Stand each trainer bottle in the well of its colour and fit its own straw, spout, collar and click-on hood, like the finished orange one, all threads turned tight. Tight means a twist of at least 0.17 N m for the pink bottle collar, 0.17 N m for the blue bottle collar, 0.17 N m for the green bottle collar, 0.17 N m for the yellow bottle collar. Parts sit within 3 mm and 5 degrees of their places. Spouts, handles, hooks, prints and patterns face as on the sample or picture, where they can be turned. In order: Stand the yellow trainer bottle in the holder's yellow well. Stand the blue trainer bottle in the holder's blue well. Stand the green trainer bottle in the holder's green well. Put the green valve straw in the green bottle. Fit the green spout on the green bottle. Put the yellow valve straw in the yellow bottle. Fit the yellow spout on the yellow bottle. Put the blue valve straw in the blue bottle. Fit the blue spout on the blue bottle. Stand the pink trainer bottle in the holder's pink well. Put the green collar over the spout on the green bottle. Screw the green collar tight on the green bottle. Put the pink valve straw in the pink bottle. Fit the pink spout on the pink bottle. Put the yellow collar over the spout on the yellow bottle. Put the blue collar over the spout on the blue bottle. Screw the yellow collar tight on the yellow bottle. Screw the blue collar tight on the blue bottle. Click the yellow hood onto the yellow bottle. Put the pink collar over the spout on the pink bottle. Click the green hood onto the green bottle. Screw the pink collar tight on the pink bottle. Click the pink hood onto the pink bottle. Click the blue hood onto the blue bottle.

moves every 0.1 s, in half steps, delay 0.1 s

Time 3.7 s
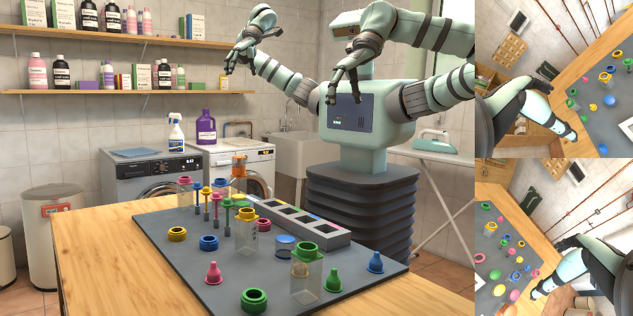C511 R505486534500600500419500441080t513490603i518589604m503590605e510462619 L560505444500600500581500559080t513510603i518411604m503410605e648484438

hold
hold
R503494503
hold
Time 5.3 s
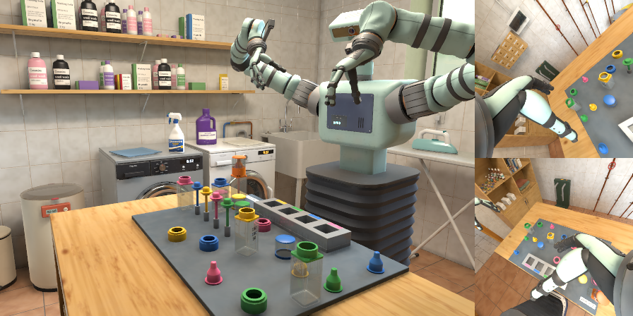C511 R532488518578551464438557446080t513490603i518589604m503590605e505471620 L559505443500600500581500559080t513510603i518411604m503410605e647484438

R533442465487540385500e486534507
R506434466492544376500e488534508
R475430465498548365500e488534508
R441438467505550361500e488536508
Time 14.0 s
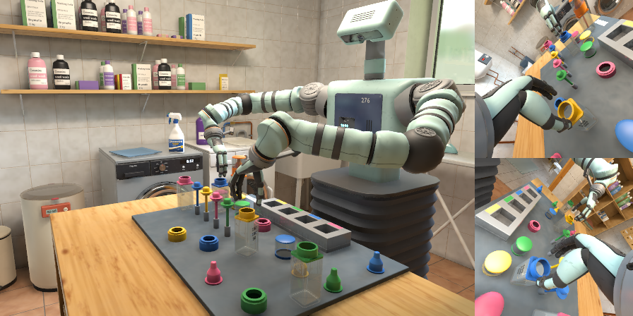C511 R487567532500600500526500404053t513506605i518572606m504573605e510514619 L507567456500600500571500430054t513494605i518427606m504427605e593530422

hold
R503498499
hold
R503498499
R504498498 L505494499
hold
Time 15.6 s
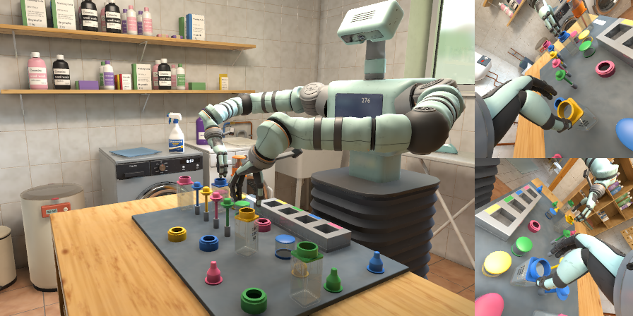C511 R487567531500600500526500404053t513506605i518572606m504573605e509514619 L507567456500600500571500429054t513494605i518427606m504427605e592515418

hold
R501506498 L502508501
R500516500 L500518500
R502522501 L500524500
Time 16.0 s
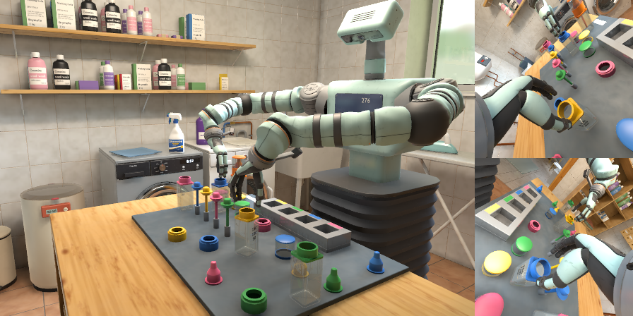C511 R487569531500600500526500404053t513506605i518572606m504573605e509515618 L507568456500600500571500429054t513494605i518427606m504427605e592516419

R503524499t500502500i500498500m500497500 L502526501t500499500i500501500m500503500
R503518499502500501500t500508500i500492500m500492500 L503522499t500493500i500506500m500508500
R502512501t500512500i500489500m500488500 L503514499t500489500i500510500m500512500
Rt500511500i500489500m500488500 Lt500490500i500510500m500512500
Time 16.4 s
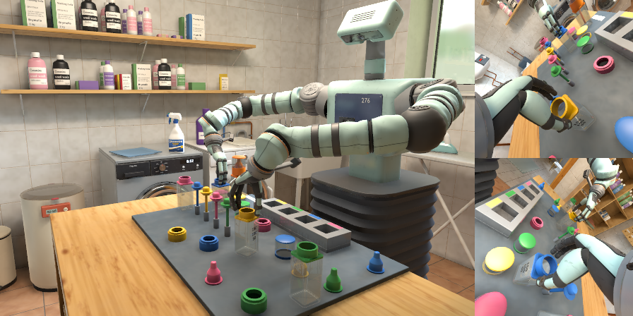C511 R487574531500600500526500404045t513510605i518568606m504568605e509518618 L507574456500600500571500429047t513491605i518431606m504432605e591519420

Rt500510500i500487500m500488500 L503500502t500490500i500511500m500512500
Rt500502499i500497499m500499499 Lt500502500i500514500m500502500
R503498499t501511497i500494498m500499498 L503496499t500496499i500503499m500501499
Rt501520495i499490497m500497498 L503486499501498498500t501486497i500506498m500503498e497490501
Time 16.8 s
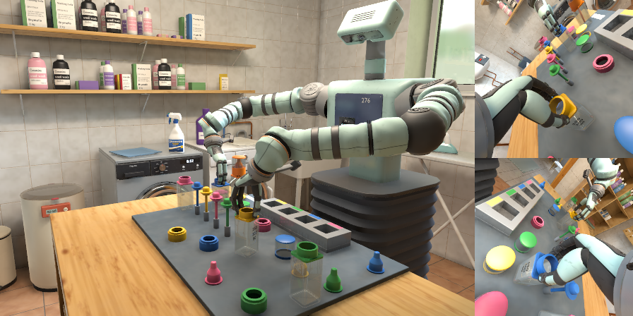C511 R487574531500600500526500404035t513513605i518561606m503561606e509518618 L507574456500600500571500429035t513489605i518441607m503440606e591519420

Rt502522495i499488497m500495498 L504472505503496499500t502477495i499507497m500505498e499478497
Ri499486496m500493498 L511456525502488501500t501484497i499507498m500504499
Ri500485496m500492498 L519446543499478502500t501484497i499510497m500507498
L525454556498470499500t501483496i500512497
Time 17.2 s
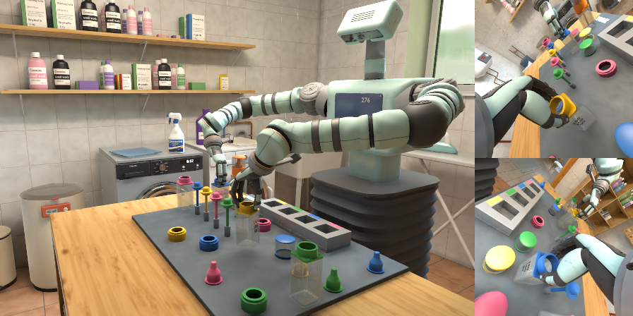C511 R487575531500600500526500404033t513516604i517562605m503561605e509518617 L508568459500600501576500435033t513485604i518439606m503439605e593511418

Rt502521495i500486497m501493499 L527464564500466500500t501480496i500513497m501508498
L525472568500464500500t501478495i500514497m501509498
L525480568501464498500
L525486565503464499500
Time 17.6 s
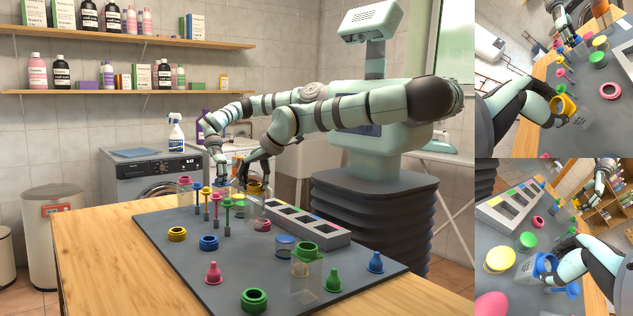C511 R487574531500600500526500404033t513516604i518561605m504561605e509518617 L513561474500600499590500457033t513485604i518439605m504440606e590500419

R503494499 L525488565503464499500
R503486499 L526488566502464501500
R505472499 L526492566502464501500
R510450490 L525494568500464500500
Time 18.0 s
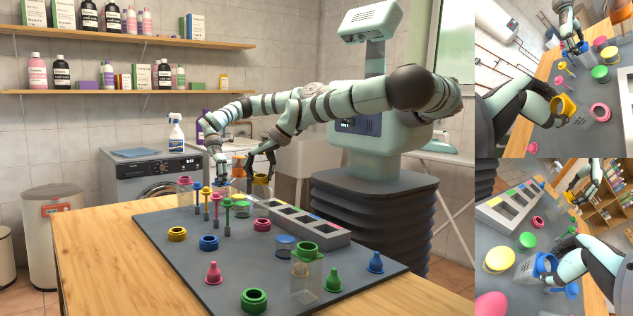C511 R487573531500600500526500404033t513516604i518561605m504561606e509517618 L518559489499600500598501483033t513485604i519440606m504440606e583497426

R515432478500502500500 L526496566500464500500
R528430460500504500500 L526496566501464498500
R539438441500506500500 L527498564501464498500
R548454426500506500500 L527502564502464501500
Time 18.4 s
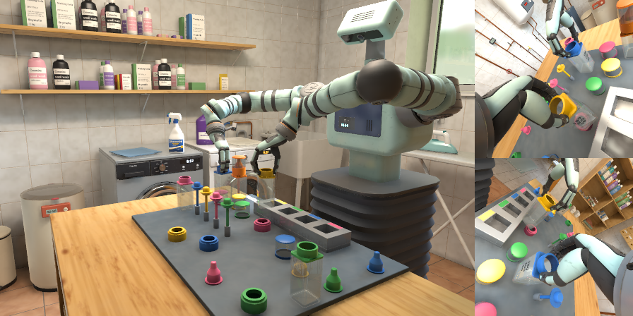C511 R491559525500600500524501403033t513516604i519561605m504561606e507511613 L523559504500600500599500510033t513485604i519440606m504440606e571493440

R553470420500506500500 L526504566502464501500
R554484418498508499500 L525504561500466500500
R555494416498508499500e480498431 L524504555500470500500
R555504416500508500500 L518504541500478500500
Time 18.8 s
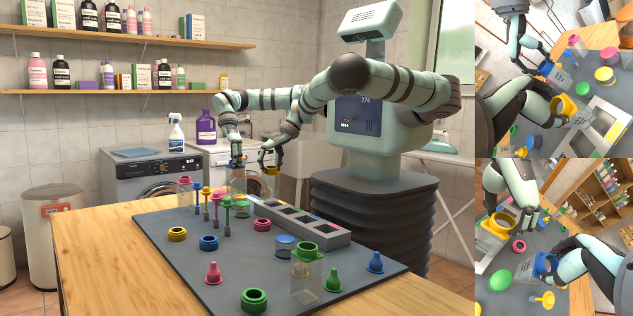C511 R502554507500600501519500402033t513516604i519561605m504561606e502509599 L528560518500600500593500536033t513485604i519440606m504440606e563488460

R554512418499506502500 L512502523500486500500
R550518422497506501500 L507498508
R544524433498506499500 L503498502
R532520454500504500500 L503498499502500501500t503478495m500509497
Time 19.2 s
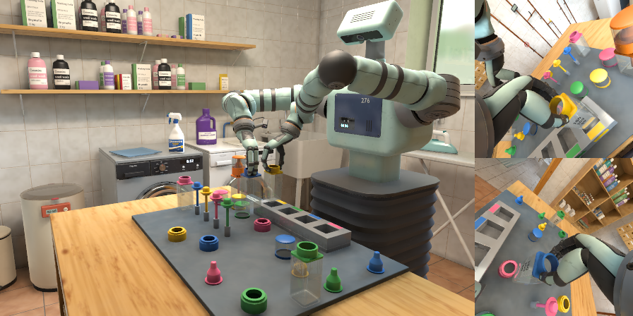C511 R513558489500600501514500401033t513516604i519561605m504561606e500512582 L530561522500600500590500544033t513485604i519440606m504440606e562487466

R519514474499502502500
R511506488 L503496502
hold
hold
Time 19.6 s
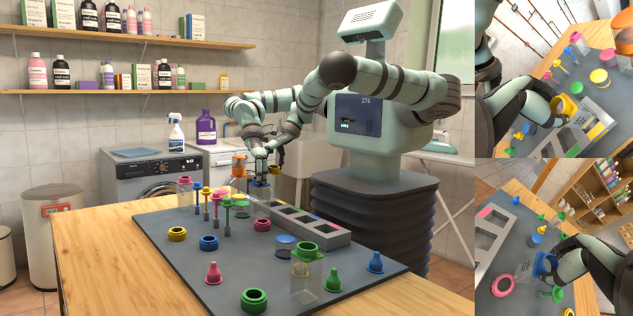C511 R516561484500600500512500401033t513516604i519561605m504561606e500514579 L530561522499600500590500544033t514486605i518440606m503441605e562487466

hold
L502500497498502499500
R502496501 L502502497495506497500
R497492510 L502508497495508497500
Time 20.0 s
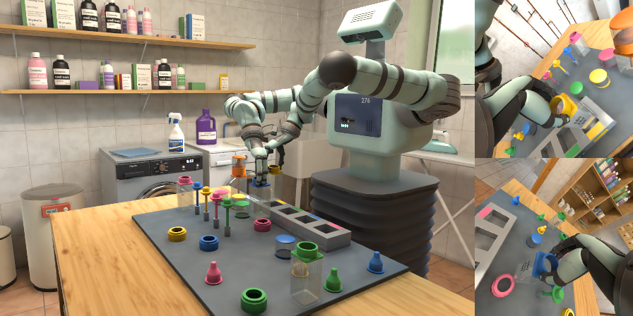C511 R516561484500600500512500401033t513516604i519561605m504561606e500514579 L530562522500600499590500543033t514486605i518440606m503441605e562487466

R490488525 L504512498495506497500
R480488551 L503518499497504498500t500478494
R470490573 L503522499
R466498579 L504522500
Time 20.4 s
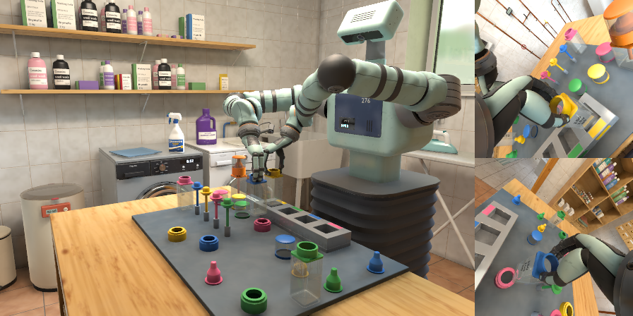C511 R512559492500600500512500401033t513516604i519561605m504561606e500512590 L530566522502600496592500539033t514485604i518439606m503440605e561491466

R466504575 L504522500
R475506555 L503518499
R488504532 L502514497t500484497i499511498m501506498
R496500514 Lt500494499i500504499m500502499
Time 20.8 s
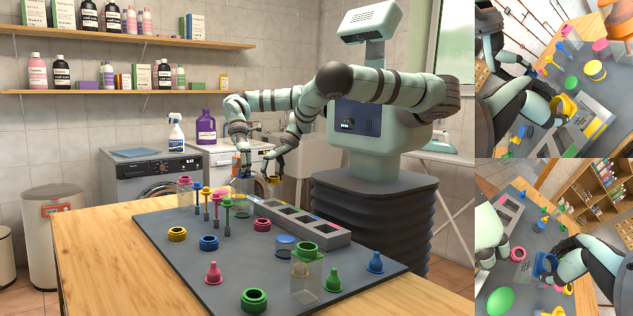C511 R505561507500600500512500401033t513516604i519561605m504561606e503512603 L530571522502600496592500539033t513485604i518439606m503440605e561494466

R501498503 Lt500501500i500499500m500499500
R503498499500502500500 Lt500501500i500499500
Rt503521495i498486497m500493497 Lt500501500i500498500m500498500
L503484499t500502500i500498500m500498500
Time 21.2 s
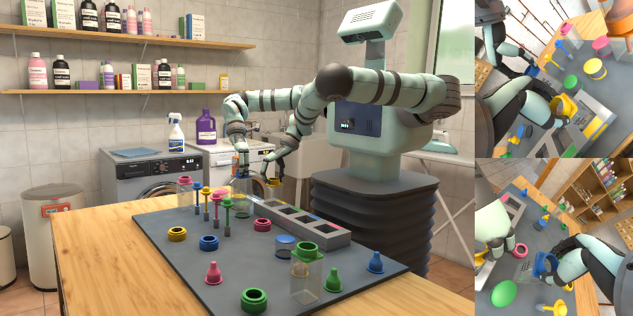C511 R505561508500600500512500401033t513516604i518561605m504561606e503512604 L530571521502600496592500539037t513488604i519438606m503439606e561494466

L503470490t500502500i500497500m500497500
L504460461500502500500t500507500i500491500m500491500
R504496498 L505458431500506500500t500507500i499491500m500490500
L506466409502510501500t500504500
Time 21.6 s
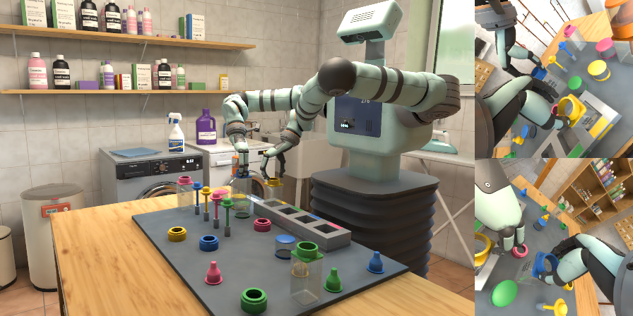C511 R505561508500600500512500401033t514515604i517562605m503560605e503512603 L530565516502600496593500538046t513492604i519432606m503433606e564489457

L508478398502510501500
L507486396500510500500e558512395
L506492397500510500500
Rt500521495 L506496397500510500500
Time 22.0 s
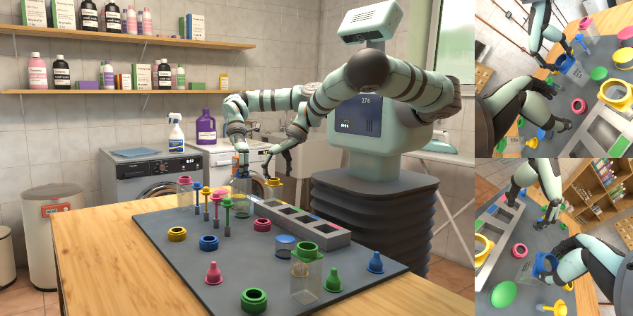C511 R505561508500600500512500401033t514515604i517562605m503560605e503512604 L531561493501600497595500530054t513494604i518427606m503427606e577490433

L506498397500510500500t499500500
L505498396500510500500
L506500395500510500500
L506502395500510500500
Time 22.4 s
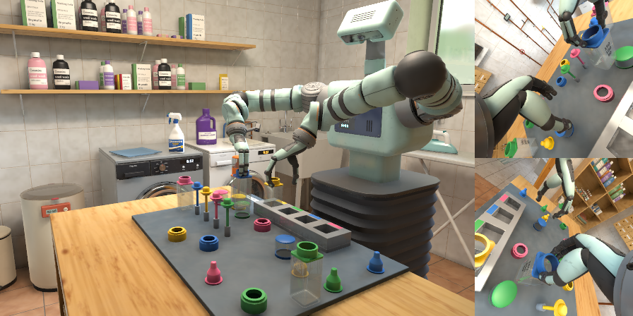C511 R505561508500600500512500401033t514515604i517561605m503560605e503512604 L532561470501600498597500522054t513494604i518427606m503427606e597493416

L505504396500510500500
L506506397500510500500
L506506397502510501500
L505506399502510501500
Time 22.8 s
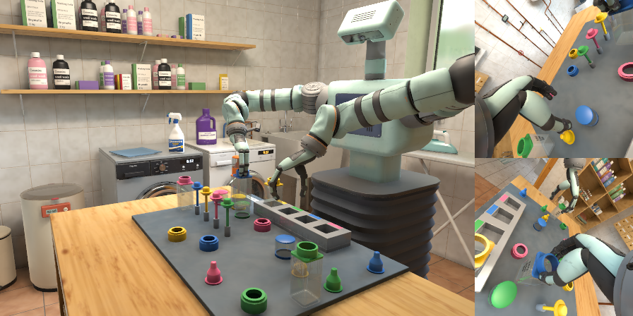C511 R505561508500600500512500401033t514515604i517561605m503560605e503512604 L533563447501600499599500515054t512494604i518427606m503427606e615494408

L505506396500510500500
Rt500521495i500486497 L505508396500510500500e533492496
L505508399500510500500e523496497
L504508405500510500500
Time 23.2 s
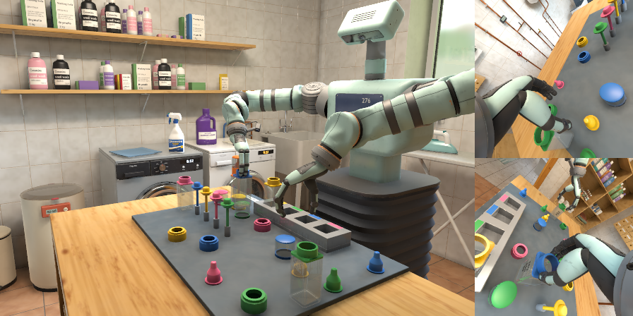C511 R505561508500600500512500401033t513515604i517561605m503561605e503512604 L533565423500600500600500507054t512494604i518427606m503427606e624494407

L503508414499510502500
L504506438
L503502463498504499500
L502498485
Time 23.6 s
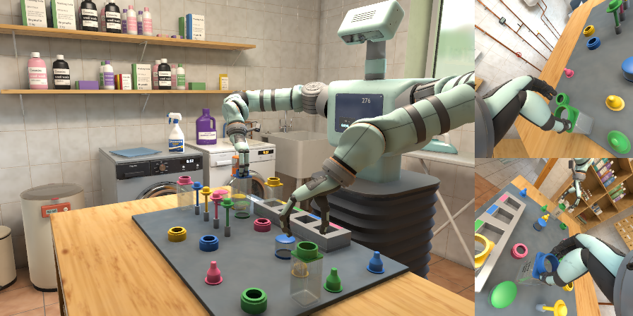C511 R505561508500600500512500401033t512516604i517561606m503561605e503512604 L534567406500600501600500502054t512494604i518427606m503427606e625496406

L501496498
L501496503499500502500
hold
L502498504
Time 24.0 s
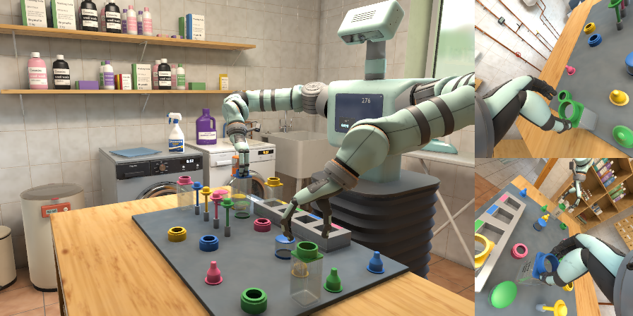C511 R505561508500600500512500401033t512516604i517561606m503561605e503512604 L534567405500600500600500501054t512494604i518427606m503427606e626496406

hold
hold
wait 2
R501496503 L500496504
hold
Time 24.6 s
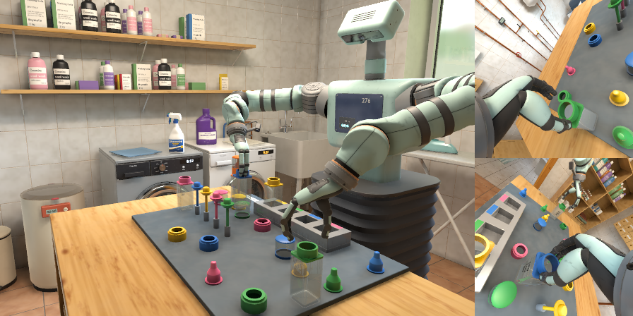C511 R505561508500600500512500401033t512516604i517561606m503561605e503511604 L534567405500600500600500501054t512494604i518427606m503427606e625496406

hold
L503498502
hold
R509494501 L502502501
R519486495 L503510502
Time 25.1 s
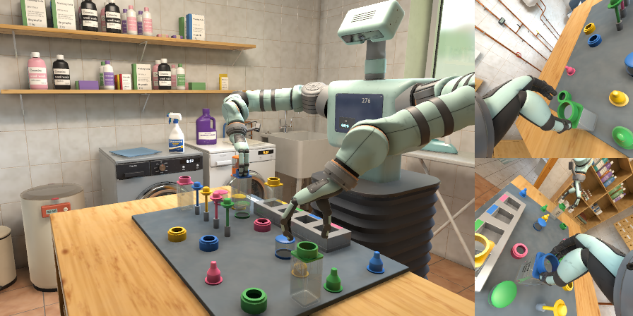C511 R506561508500600500512500401033t512516604i517561606m503561605e503511604 L534568405500600500600500501054t512494604i518427606m503427606e625497406

R540480484 L503518502
R566478474 L502524504
R585482466500498500500 L502522501t500494500i500504500m500506500
R595490460 L502516501t500488500i500509500m500511500
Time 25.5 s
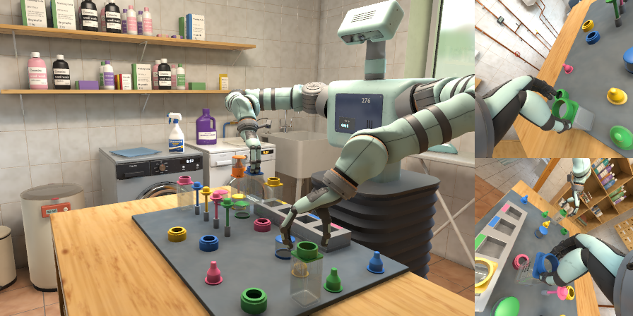C511 R518557502500600500512500401033t512516604i517561606m503561605e501510597 L534573406500600500600500501053t512494604i518428606m503428606e624499406

R598498458 L503510502t500488500i500510500m500512500
R600504459 Lt500489500i500511500m500513500
R596510461 Lt500496500i500513500m500507500
R590514464 Lt500498499i500503499m500502499
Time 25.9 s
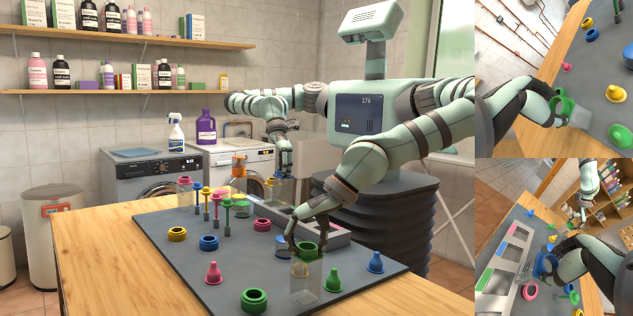C511 R540559492500600500512500401033t512516604i517561606m503561605e500512579 L534575405500600500600500501034t512486605i518439606m503439607e624500406

R573512470 L501490503500502500500t501489498i500505498m501503498
R549508482 L500478504t502479496i500508497m501504498
R527504493 L499458513500506500500t501484497i500507498
R512500500500498500500 L496436530500516500500t501484497i499509498m500506498
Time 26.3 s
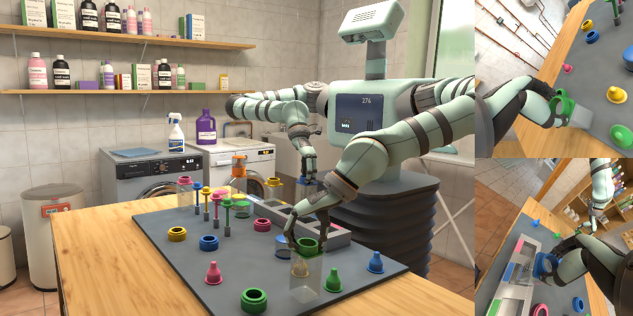C511 R552561487500600500512500401033t512516604i517561606m503561605e502515568 L534570406500600500600500498033t513485605i518439605m504438606e625498406

L493432544500526500500m500507498
R500496504 L491444555498532499500t501483496i499511498
L491458559500536500500t501481496i500512498m500508498
L490470561500538500500t502479495i500513497m500509498e480496507
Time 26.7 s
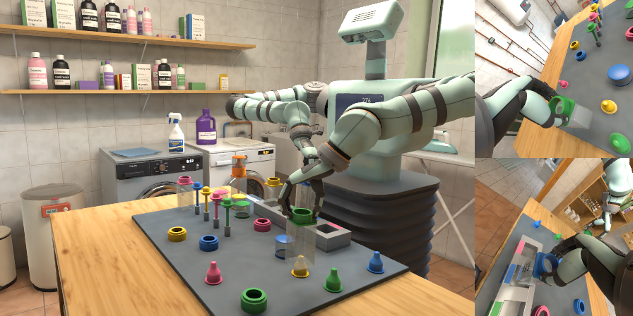C511 R552561487500600500513500401033t512516604i517561606m503561605e502515568 L532558417500600500597500475033t513484604i518439605m503438605e625495406

L491478559500536500500
L491482559501536498500
L490486561501538498500
L490490561500538500500
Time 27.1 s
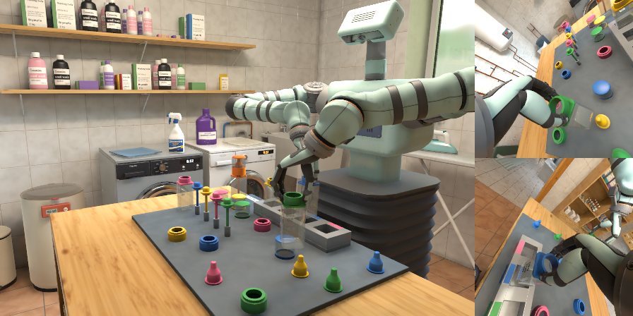C511 R552561487500600500513500401033t512516604i517561606m503561605e502515568 L530555430500600500585499448032t513485605i518439605m503439606e619496407

L490492561502536501500
L493494560502536501500
L493498560500536500500
L491500559500536500500
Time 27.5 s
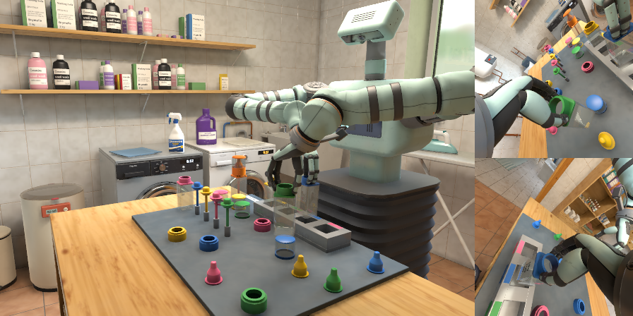C511 R552561487500600500513500401033t512516604i517561606m503561605e502515568 L527554443500600500567500426032t513485605i518439605m503439606e611499409

L490500561500536500500
L490502561500538500500e452514519
Ri500486496m500494499 L491504559500538500500e450512522
L491506559500536500500e452518523
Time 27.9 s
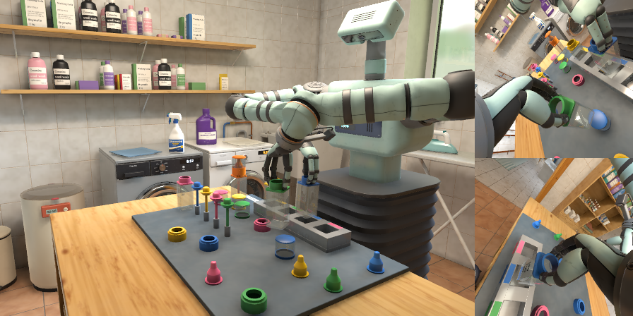C511 R552561487500600500513500401033t512516604i518561606m503561605e502515568 L525556456500600500543500410032t513485605i518439605m503439606e601502413

L491508559500536500500e450518527
L493512560500536500500e451518529
L492512558500536500500
L492514553500534500500
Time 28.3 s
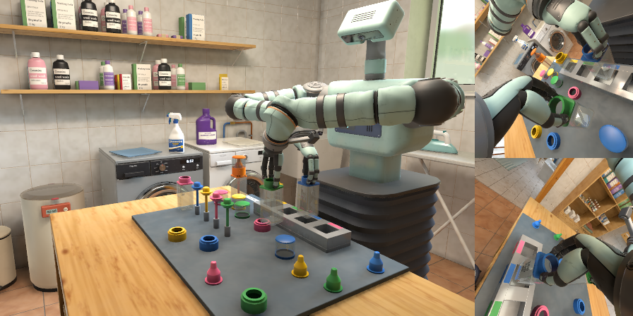C511 R552561487500600500513500401033t512516604i518561605m503561605e502515568 L523559469500600500516500401032t513485605i518439605m503439606e591506419

L495514545500526500500
L496508530500518500500
L500502516500510500500
L502498508
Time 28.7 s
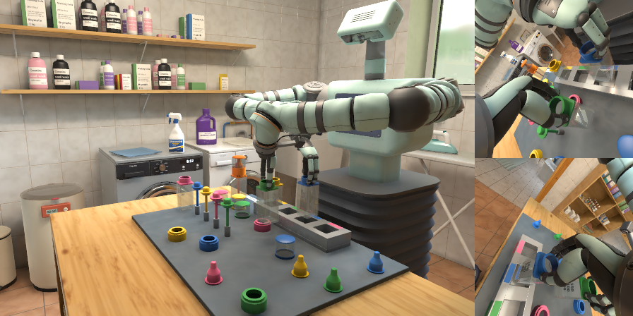C511 R552561487500600500513500401033t512516604i518561605m503561605e502515568 L521561476500600500501500400032t513485605i518439605m503439606e585509424

hold
hold
hold
R499506502498502499500t503521495 L508492491
R497518501498504499500 L518486476
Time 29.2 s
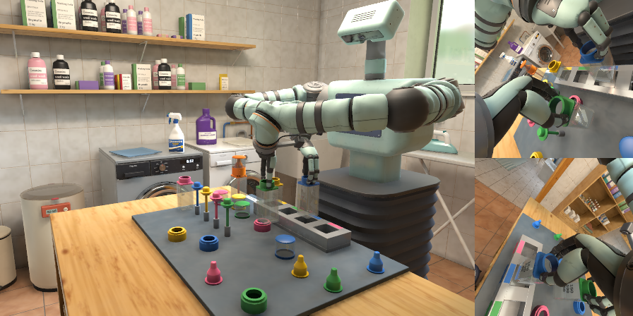C511 R552561487500600500513500401033t512516604i518561605m503561605e502516568 L522561476500600500501500400032t513485605i518439605m503439606e585508423

R500522500 L537482457
R503522499 L549484438
R503524499 L555494428500498500500e560490461
R502524501 L553506432500498500500e562494464
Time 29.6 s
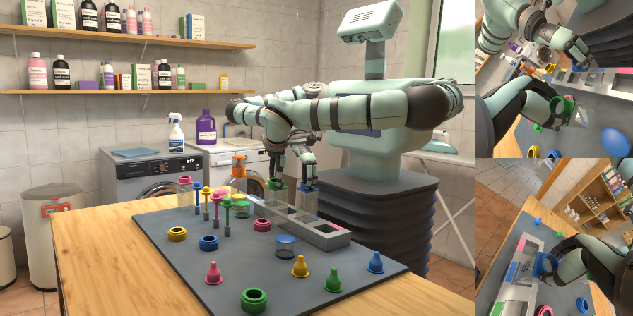C511 R551567487500600500512500401033t513516604i518561605m503561605e503521569 L530558465500600500501500400032t513485605i518439605m503439606e597506415

R502520501 L540512451
R501514503t502516497i499489498m501495499 L523512472
R501504503t501505499i500496499m500498499 L510506490t501482496i499510498m501507498
R501500503t500499500i500501500m500501500 Lt500485497i499508498m501506498
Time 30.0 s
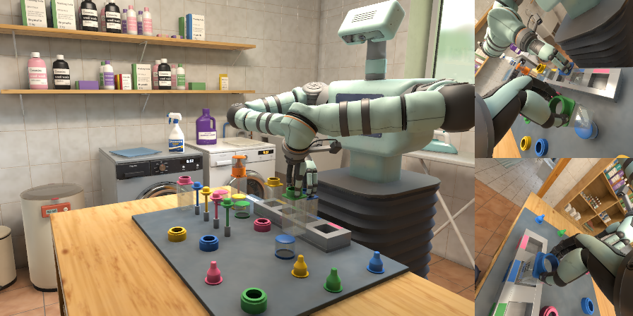C511 R551571487500600500512500401033t513515604i518562605m503561605e503523569 L537561455500600500502500400032t513485605i518439605m503439606e603507411

Rt500499500i500501500 L501496503
R501494503t500499500i500502500m500502500
R501482503t500498500i500502500m500503500 Li499509498
R496466500t500502500i500499500m500499500
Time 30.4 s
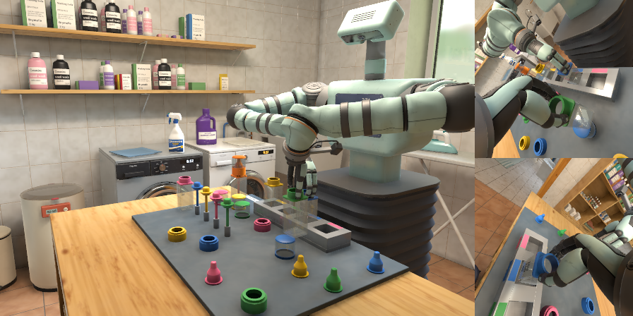C511 R551571487500600500512500401037t513513604i518564605m503563605e503522569 L537561455500600500502500400033t513485605i518439605m504438606e603507411

R473446498t500509499i499494499m500497499
R448438498500502500500t501516498i499490499m500494499
R422454494500506500500t500501500i500501500m500501500
R401478491500506500500i500504501
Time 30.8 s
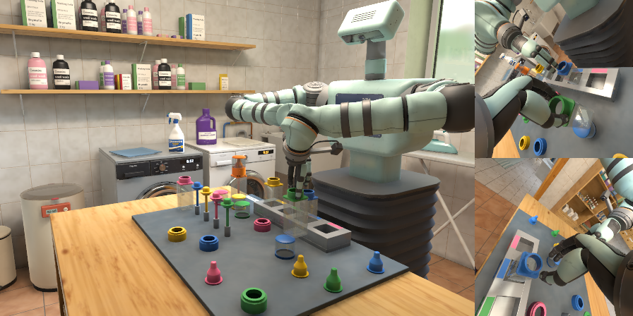C511 R543560486500600500510500401023t513523603i517557605m503560605e501513573 L537561455500600500502500400033t513485605i518439605m504439606e603507411

R392496491500506500500
R392510491500506500500m500501500
R396520493500506500500
R398524492499508502500
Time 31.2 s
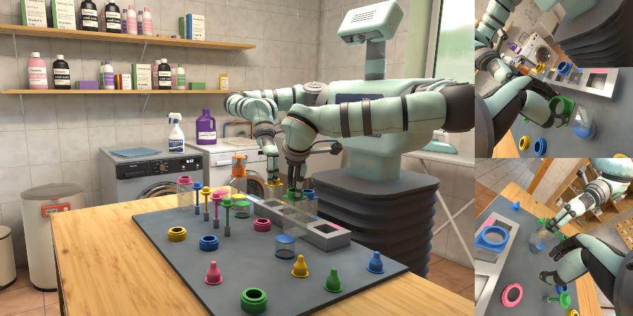C511 R519561484501600500506500400033t513516604i517563606m503563605e500513579 L537561455500600500502500400033t513485605i518439605m504439606e603507411

R401526491499508502500
R410528492
R436520495501504503500
R462512499
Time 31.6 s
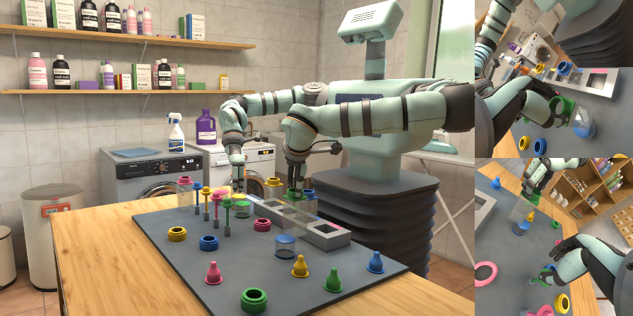C511 R497567482501600500502500400034t513516604i517563606m503563605e501517577 L537561455500600500502500400033t513485605i518439605m504439606e603507411

R484504500
hold
hold
hold
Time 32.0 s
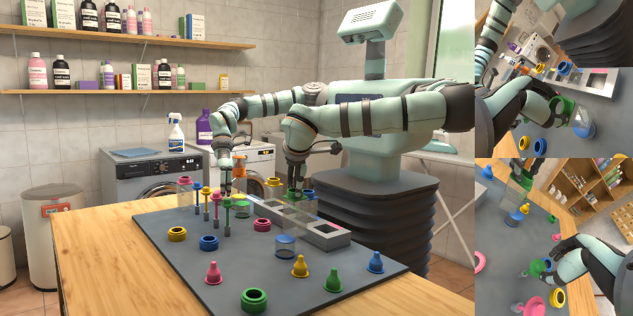C511 R494568481500600500501500400034t513516604i517563606m503563605e501518577 L537561455500600500502500400033t513485605i518439605m504439606e603507411

hold
R502512501 L502484504
R502528501t500503500i500496499m500498500 L502468508
R502528501497500501500t500509500i500490499m500492500 L503448523
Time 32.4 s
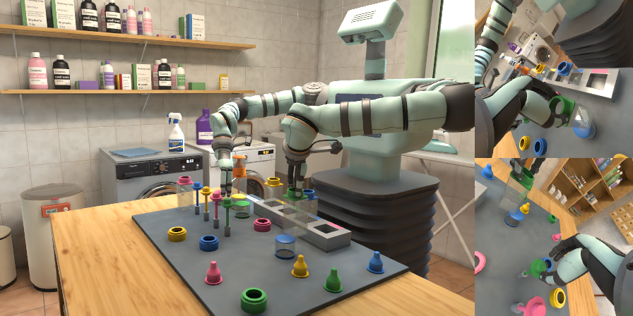C511 R494571481500600500501500400034t513516604i517563606m503563605e501520577 L537559455500600500502500400033t513485605i518439605m504439606e604505411

R501522503t500512500i500487500m500488500 L505430540t502485497
R502510504t500504500i500496500m500496500 L505422559
Rt500505499i500498499m500499499 L507426571500498500500
Rt501512496i500493497m500499499 L508434578t501482496i499510498m500507498e479458516
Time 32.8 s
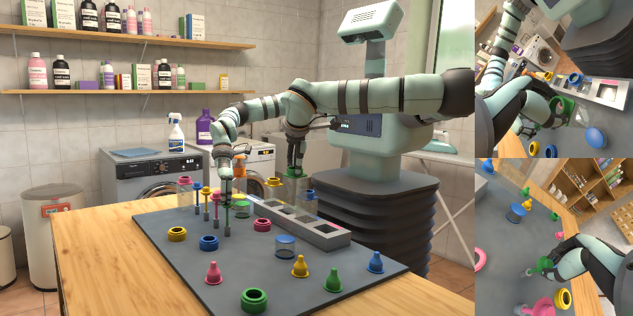C511 R494575481500600499501499400018t512523605i518554606m503554605e502522577 L538544465500600500502500400033t513485605i518439605m504439606e601497413

R502496501t502519493i500488496m501496498 L506442585t501480495i499511497m500508497e468460523
R502486501t502517494 L507458592t501478494i499513497m500509497e465472524
R502470501t503516494i499486495m500495498 L508476597i500513497e460480530
R502450504 L509504596
